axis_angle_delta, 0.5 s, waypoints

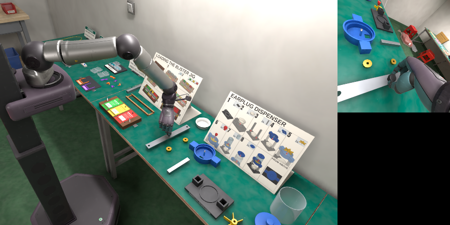R 500 -311 849, 0 0 -100, -70 -71 0, 10, tips 15 30 124, 16 64 125, 7 45 62, -10 42 56, -22 41 51. Base. Camera -114 -956 1683, 54 57 -62, 76 -65 5

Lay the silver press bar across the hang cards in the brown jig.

position: -1.8 6.3 5.7; rotation: 0.00 0.00 1.00 18.8; gripper: 0.0; thumb: 0.4 3.3 -1.5; index: 0.6 -3.1 -1.4; middle: 0.0 0.0 0.0; ring: 0.0 0.0 0.0; little: 0.1 -0.1 0.1
base: 0.0 0.0 0.0
